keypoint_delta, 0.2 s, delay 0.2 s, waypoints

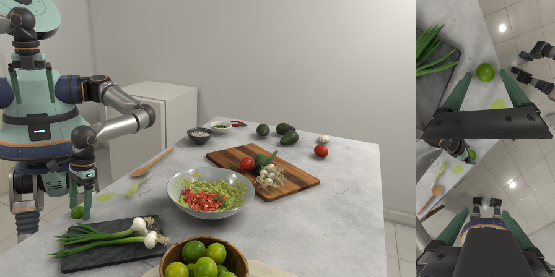R -517 263 936, 0 100 0, -94 0 -33, 80. L -367 561 793, -12 98 -12, -75 -1 66, 68. Camera 575, 1 37 93, 100 -3 0

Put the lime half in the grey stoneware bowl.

R500500500 L500500501529501473471499523
